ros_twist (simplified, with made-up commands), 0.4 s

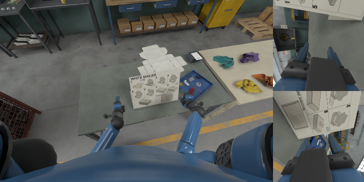R 538 -355 162, 86 12 -50, 50 7 86, 66. L 470 136 163, 86 11 -50, -50 -6 -87, 66. Base. Head 0 58. Camera 99 -1 915, 53 0 -85, 0 -100 0

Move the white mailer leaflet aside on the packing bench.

right_twist: {linear: {x: 0.000, y: 0.000, z: -0.001}, angular: {x: 0.00, y: 0.00, z: 0.00}}
right_gripper: {position: 0.066}
left_twist: {linear: {x: 0.000, y: 0.000, z: 0.000}, angular: {x: 0.00, y: 0.00, z: 0.00}}
left_gripper: {position: 0.066}
cmd_vel: {linear: {x: 0.131, y: -0.189}, angular: {z: 0.150}}
head: {pan: 0.00, tilt: 0.00}
